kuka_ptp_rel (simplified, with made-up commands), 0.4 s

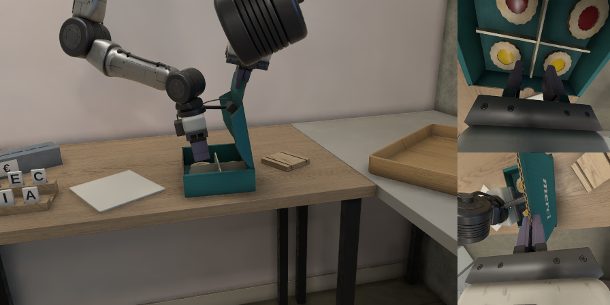R joints 9 32 -59 123 41 -81 -7, 237 -51 1047, -13 39 -91, 93 -26 -24, 2. L joints -21 5 -47 93 -17 -69 35, 145 0 871, 14 -4 -99, -27 -96 0, 34. Torso joints 652. Base. Camera -139 -894 1181, 35 88 -32, 92 -39 -4

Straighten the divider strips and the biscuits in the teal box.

R: GRIP(0.2)
L: PTP_REL {A1 -0.70, A2 0.24, A3 -0.12, A4 1.97, A5 -0.27, A6 -1.31, A7 -0.26}
